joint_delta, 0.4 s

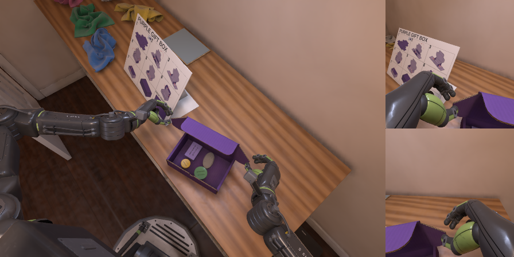R joints 61 61 -82 123 16 -53 125, 510 -168 964, 36 57 -74, 88 -47 6, 18, tips 15 32 124, 23 65 125, 6 64 125, -10 40 66, -21 39 59. L joints 57 60 -77 122 17 -55 122, 512 167 965, 36 -56 -75, -88 -48 -6, 18, tips 15 -32 123, 23 -64 125, 6 -65 125, -10 -40 66, -21 -39 59. Torso joints 460. Base. Camera 213 -116 1666, 39 23 -89, 51 -86 0

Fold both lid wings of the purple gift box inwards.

R488454483463463495524502t500497501i500500501m500500501r500500500l500500501 L478453496463460495516488t500496499i500502500m500502500r500500499l500500499 B500500500
